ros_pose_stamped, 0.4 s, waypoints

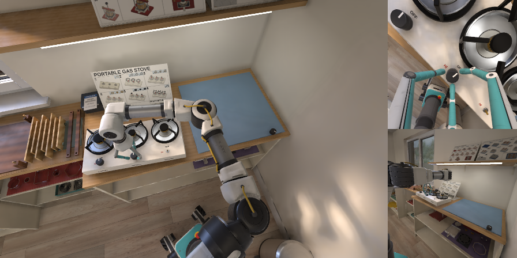R 595 -22 885, -1 0 -100, -16 -99 0, 43, tips 0 -28 199, 24 14 199, -24 14 199. Base. Head -39 60. Camera 133 -48 1767, 38 -31 -87, -63 -77 0
pose: {position: {x: 0.5946, y: -0.0225, z: 0.8852}, orientation: {x: -0.997, y: 0.079, z: 0.003, w: 0.001}}
gripper: {position: 0.0429}
thumb: {thumb_x: 0.0000, thumb_y: -0.0278, thumb_z: 0.1989}
index: {index_x: 0.0243, index_y: 0.0141, index_z: 0.1993}
middle: {middle_x: -0.0239, middle_y: 0.0139, middle_z: 0.1994}
base: {forward: 0.0000, left: 0.0000, turn_left: 0.000}
head: {pan: -0.688, tilt: 1.051}

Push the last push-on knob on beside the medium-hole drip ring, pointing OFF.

pose: {position: {x: 0.5658, y: -0.0800, z: 0.9234}, orientation: {x: -0.988, y: 0.157, z: 0.004, w: 0.000}}
gripper: {position: 0.0439}
thumb: {thumb_x: 0.0000, thumb_y: -0.0283, thumb_z: 0.1993}
index: {index_x: 0.0237, index_y: 0.0145, index_z: 0.1992}
middle: {middle_x: -0.0238, middle_y: 0.0139, middle_z: 0.1993}
base: {forward: 0.0001, left: 0.0000, turn_left: 0.000}
